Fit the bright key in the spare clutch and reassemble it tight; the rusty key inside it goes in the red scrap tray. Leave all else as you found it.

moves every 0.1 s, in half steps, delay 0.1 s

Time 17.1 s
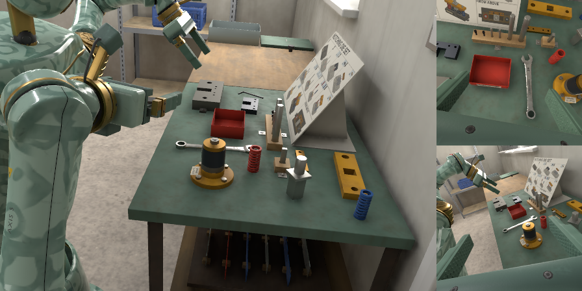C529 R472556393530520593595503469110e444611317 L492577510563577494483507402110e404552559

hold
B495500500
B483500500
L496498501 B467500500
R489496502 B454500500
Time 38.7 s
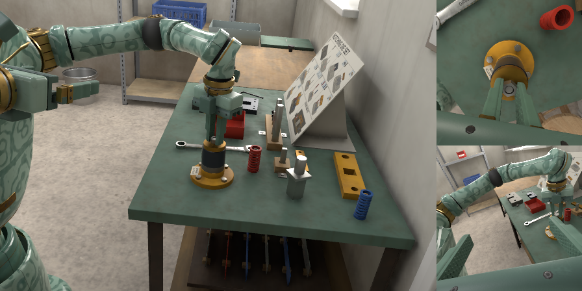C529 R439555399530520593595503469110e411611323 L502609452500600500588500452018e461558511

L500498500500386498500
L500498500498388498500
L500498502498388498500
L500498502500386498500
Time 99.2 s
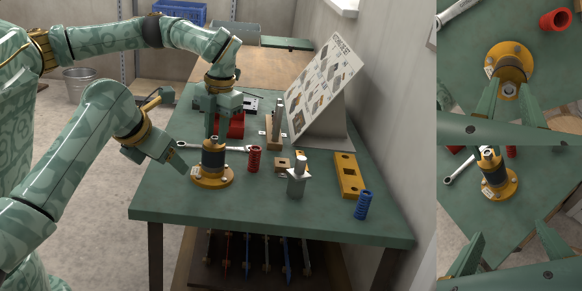C529 R481603417540577550578500438074e428593332 L503608452500600500583500444029e461559511

L498498500500386500500
L500498500500388500500
L500498500498388498500e491462494
L498498502498388498500
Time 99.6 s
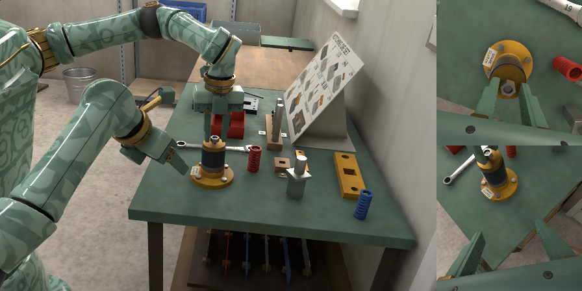C529 R481603417540577550578500437074e428593332 L503609452500600500597500523029e460552510

L498498502498386500500
L498498500498388500500
L498498500498388500500
L498498500500386500500e494480491
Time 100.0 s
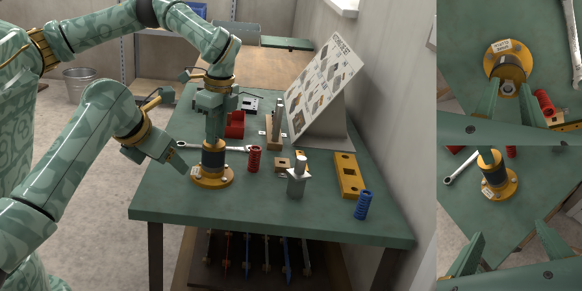C529 R481603417540577550578500438074e428593332 L502609452500600500548500588029e458545509

L498498500500386500500e498496498
L500500500498386498500e502504502
L500502500498388498500e502504502
L498500500498390500500e500500500
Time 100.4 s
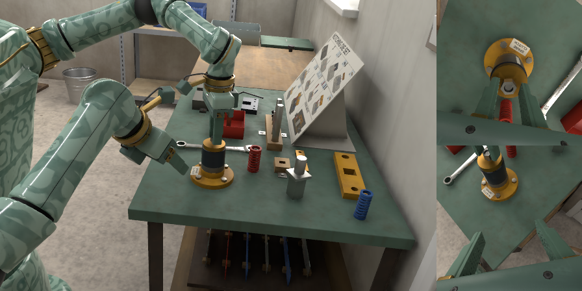C529 R481603417540577550578500438074e428593332 L502609452500600500467500594029e457543508

L498498500498408500500e502502500
L498500500500430500500
L498498500500460500500
L498498500
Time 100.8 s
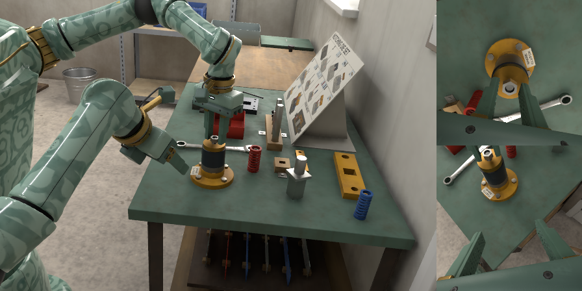C529 R481603417540577550578500438074e428592332 L502609452500600500419500558029e457542507

hold
L500500502500502498471
hold
L498498500500500500500
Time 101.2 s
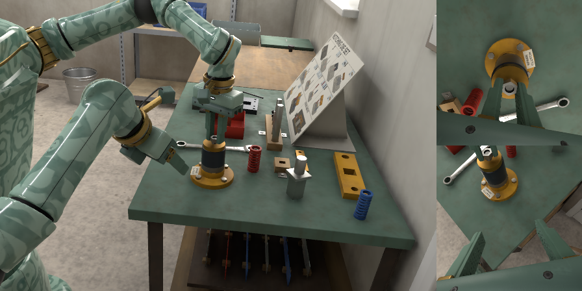C529 R481603417540577550578500438074e428593332 L502609452500600500418500557019e457542507

hold
hold
hold
L498498500500546500500
L498498500500592500500
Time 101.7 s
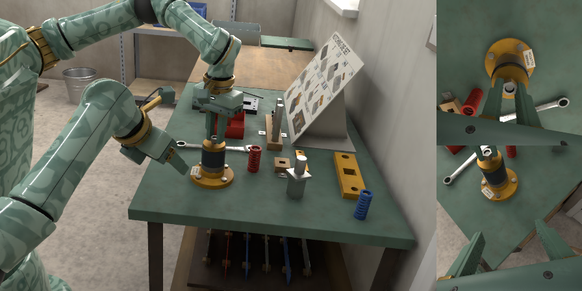C529 R481603417540577550578500438074e428593332 L502609452500600500419500559018e457542507

L498498500502612502500
L498498500502614502500
L496498501502614502500
L496498501502614502500
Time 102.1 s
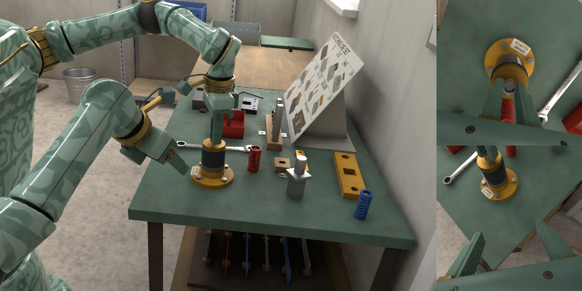C529 R481603417540577550578500437074e428593332 L503609452500600499488501599018e459549510

L496498501502612502500
L496498501504614501500
R498498502 L495498503504614501500
L495498503504614503500
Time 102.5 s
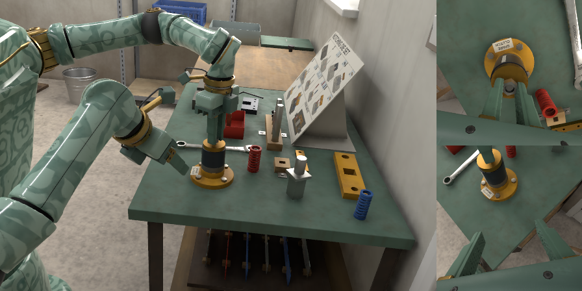C529 R481603417540577550578500437074e428592332 L503609452501600499566500576018e460556511

L497498504504614501500
L497498504502614500500
L497498504502612500500
L497498504504612501500
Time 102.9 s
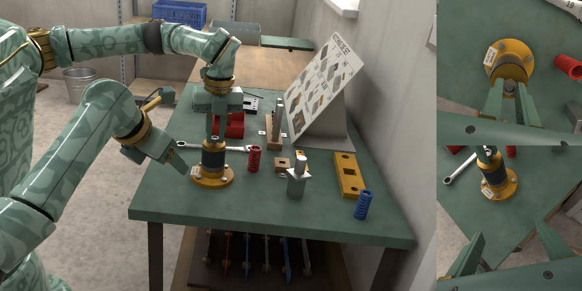C529 R481603417540577550578500437074e428592332 L502609451500600499600500502018e461563511

L499498504504614501500
L499498504502614500500
L499498504502614500500
L499498504502614500500
